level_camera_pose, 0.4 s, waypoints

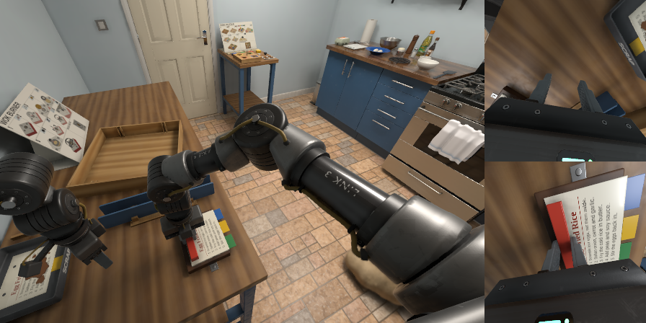R -169 612 310, 0 100 0, 91 0 42, 21. L -372 541 223, 0 100 0, -82 0 57, 52. Base. Camera 657, 0 67 74, 100 0 0
R458653327500600500591500542021 L407635306500600500418500557052 B500500500

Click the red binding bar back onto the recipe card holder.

R458652328500600500591500542050 L407635305500600500418500557052
